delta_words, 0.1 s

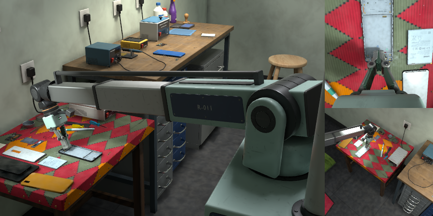R -371 776 1456, 35 92 -19, -46 -1 -89, 0. Base. Camera 797, 0 39 92, 100 0 0

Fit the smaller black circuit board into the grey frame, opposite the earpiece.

R right 1 down 14 near 1 tipaway 0 B500500500
